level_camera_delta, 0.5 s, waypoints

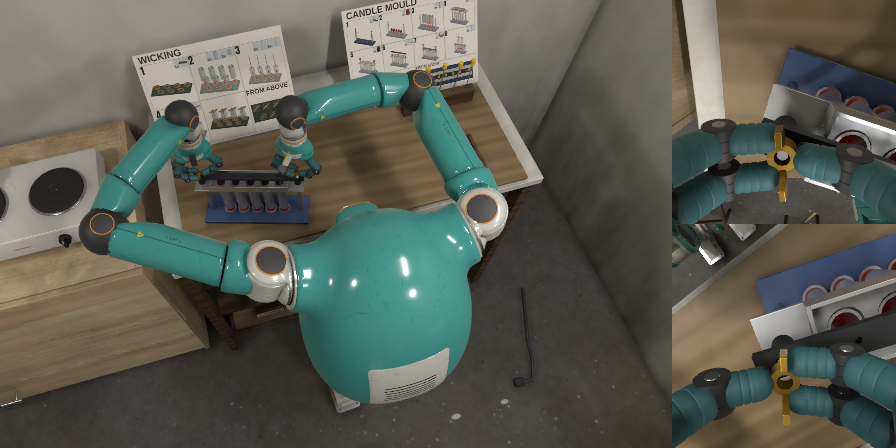R -119 1131 752, -4 100 -1, -96 -3 28, 6, tips 0 -14 129, 12 9 131, -12 9 130. L -369 1142 757, -7 100 1, 97 7 24, 6, tips 0 14 129, 12 -10 130, -12 -9 130. Base. Camera 2193, -2 88 47, 100 2 0

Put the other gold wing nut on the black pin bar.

R500510500499522500494t500504498i500496498m500496498 L499502501500500500494t500496498i500504498m500502499 B500500500
